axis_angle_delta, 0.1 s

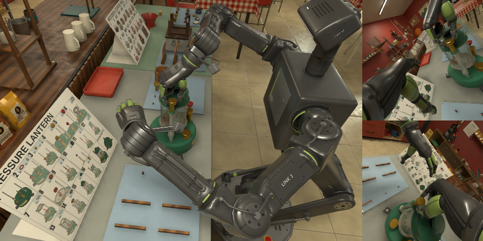R 470 76 271, 2 -1 -100, 90 43 2, 13, tips 14 27 124, 16 64 125, 6 45 69, -10 42 62, -22 41 56. L 564 188 244, 13 -35 -93, -36 85 -37, 96, tips 15 24 116, 21 -118 117, 4 -118 118, -12 -119 114, -28 -114 95. Base. Camera 411 702 808, 3 -71 -71, -99 -9 5

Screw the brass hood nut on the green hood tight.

right position: 0.0 0.1 0.0; gripper: 1.9; thumb: 0.2 -0.4 0.0; index: -0.1 0.5 0.0; middle: 0.0 0.0 -0.1; ring: 0.0 0.0 0.0; little: 0.1 0.0 -0.1
left position: 0.0 0.0 0.0; rotation: 0.98 0.06 0.20 0.1; thumb: 0.0 0.0 0.0; index: 0.0 0.0 -0.1; middle: 0.0 0.0 0.0; ring: 0.0 0.0 0.0; little: 0.0 -0.1 -0.1
base: 0.0 0.0 0.0
